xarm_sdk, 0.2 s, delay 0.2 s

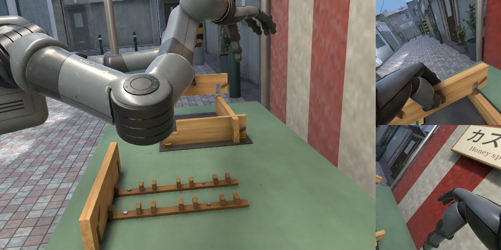R 618 -329 1120, 51 0 -86, 86 0 51, 96, tips 17 -13 122, 29 106 123, 6 107 125, -18 107 121. L 773 91 955, 31 -10 -95, -59 -80 -11, 12, tips 17 -29 123, 24 -57 125, 6 -57 124, -13 -56 121. Base. Camera -115 -919 1196, 61 73 -30, 75 -66 -7
right.set_servo_cartesian([618.0, -329.1, 1120.4, 149.6, -0.1, 90.1])
right.set_gripper_position(850)
right.move_thumb(16.8, -12.7, 121.9)
right.move_index(29.1, 106.0, 123.5)
right.move_middle(5.6, 107.0, 124.6)
right.move_ring(-18.0, 106.8, 121.1)
left.set_servo_cartesian([772.7, 91.2, 955.3, -173.4, -17.9, -38.4])
left.set_gripper_position(105)
left.move_thumb(17.3, -28.9, 123.1)
left.move_index(24.4, -57.2, 124.9)
left.move_middle(5.6, -57.2, 124.1)
left.move_ring(-13.4, -56.3, 121.2)
base.move(0.0, 0.0, 0.0)

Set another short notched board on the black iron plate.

right.set_servo_cartesian([617.6, -328.4, 1120.8, 149.6, 0.0, 90.1])
left.set_servo_cartesian([772.0, 89.5, 928.9, -172.9, -19.2, -40.0])
left.set_gripper_position(3)
left.move_thumb(21.1, -63.6, 107.6)
left.move_index(22.4, -36.2, 115.5)
left.move_middle(5.6, -51.2, 121.1)
left.move_ring(-13.4, -49.8, 118.6)
